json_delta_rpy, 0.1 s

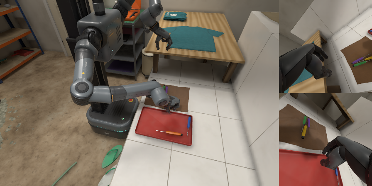R 548 -247 69, 13 0 -99, 50 87 7, 18, tips 17 29 124, 25 64 125, 6 64 124, -13 40 67. L 428 77 300, 0 9 -100, -98 -20 -2, 42, tips 17 -18 124, 26 -76 125, 6 -76 124, -13 -40 67. Base. Camera 539 -857 770, -21 69 -69, 96 27 -2

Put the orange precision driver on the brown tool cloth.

{"right": {"position": {"x": 8.4, "y": -22.1, "z": -2.5}, "rotation": {"roll": -0.5, "pitch": 1.1, "yaw": 5.6}, "grip": 0.20}, "left": {"grip": 0.44}}
